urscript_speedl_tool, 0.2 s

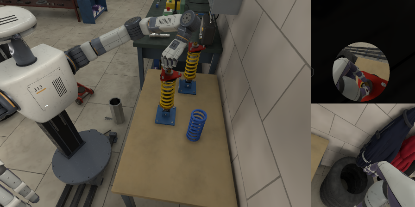R -274 344 114, 0 100 0, 86 0 -51, 96, tips 15 -12 123, 21 106 124, 4 106 125, -13 107 122, -28 104 102. L 64 486 695, 0 100 0, 73 0 69, 2, tips 16 -35 124, 17 -58 125, 7 -45 63, -10 -43 56, -22 -41 51. Base. Camera 840, 0 73 69, 100 0 0

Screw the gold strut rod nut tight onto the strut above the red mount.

speedl(in_tool([0.000, 0.000, 0.000, 0.00, 0.00, 0.00]), a=5) # right
rq_move(0) # right
set_thumb([0.000, 0.000, 0.000]) # right
set_index([0.000, 0.000, 0.000]) # right
set_middle([0.000, 0.000, 0.000]) # right
set_ring([0.000, 0.000, 0.000]) # right
set_little([0.000, 0.000, 0.000]) # right
speedl(in_tool([-0.001, 0.000, -0.004, -0.01, -0.02, -0.03]), a=5) # left
rq_move(255) # left
set_thumb([0.020, 0.143, 0.068]) # left
set_index([-0.027, -0.143, 0.073]) # left
set_middle([0.000, 0.000, 0.000]) # left
set_ring([0.000, 0.000, 0.000]) # left
set_little([0.000, 0.000, 0.000]) # left
set_base([0.000, 0.000, 0.00])
